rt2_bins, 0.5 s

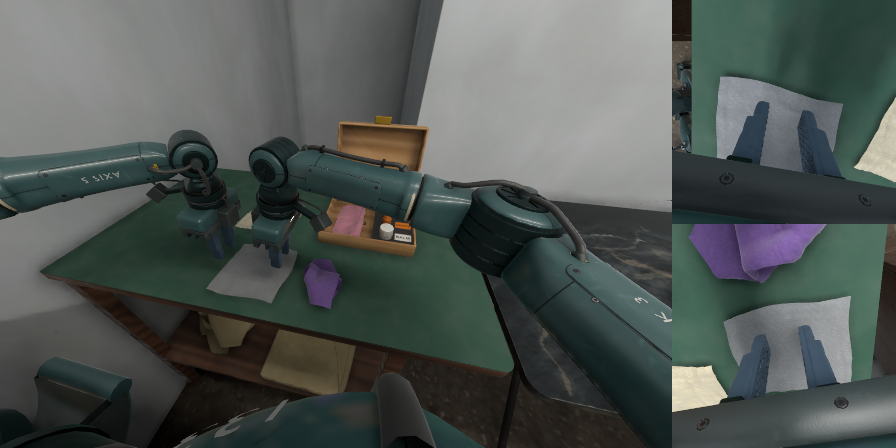R 402 202 61, 0 14 -99, -100 -1 0, 29. L 397 330 61, -1 8 -100, 100 0 -1, 29. Base. Head 13 39. Camera 113 19 406, 76 17 -63, 22 -98 0

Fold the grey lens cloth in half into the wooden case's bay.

0 127 130 98 128 128 128 188 128 127 99 126 128 128 188 128 128 128 128 128
